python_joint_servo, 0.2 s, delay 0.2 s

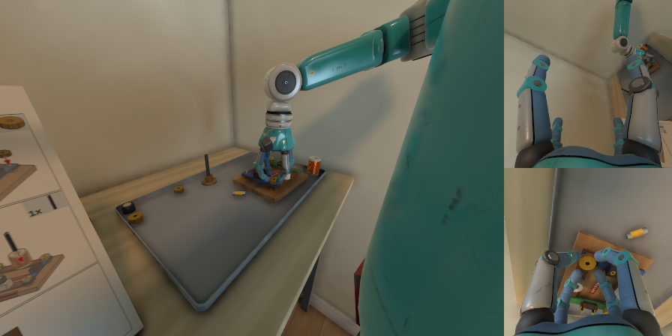R joints 38 93 -54 125 -97 71 -108, 332 -413 63, 1 0 -100, 89 -46 1, 31, tips 0 -22 123, 22 0 123, 0 22 123, -22 0 123. L joints 61 39 -28 139 -122 50 -74, 339 -20 424, 28 -96 -7, -92 -25 -29, 126, tips 0 73 123, 73 0 123, 0 -73 123, -73 0 123. Torso joints 431. Base. Head -51 24. Camera 134 -72 258, 57 -71 -41, -78 -62 0
right.servo_j([0.665, 1.615, -0.937, 2.187, -1.694, 1.238, -1.886])
right.gripper.move(0.031)
right.move_thumb(0.000, -0.022, 0.123)
right.move_index(0.022, 0.000, 0.123)
right.move_middle(0.000, 0.022, 0.123)
right.move_ring(-0.022, 0.000, 0.123)
left.servo_j([1.062, 0.677, -0.496, 2.425, -2.129, 0.872, -1.289])
left.gripper.move(0.126)
left.move_thumb(0.000, 0.073, 0.123)
left.move_index(0.073, 0.000, 0.123)
left.move_middle(0.000, -0.073, 0.123)
left.move_ring(-0.073, 0.000, 0.123)
torso.move(0.431)
base.move(0.000, 0.000, 0.000)
head.move(-0.898, 0.418)

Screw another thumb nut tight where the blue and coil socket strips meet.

right.servo_j([0.687, 1.597, -0.993, 2.175, -1.727, 1.221, -2.820])
right.move_ring(-0.021, 0.000, 0.123)
left.servo_j([1.049, 0.677, -0.502, 2.428, -2.136, 0.866, -1.295])
torso.move(0.435)
head.move(-0.896, 0.416)
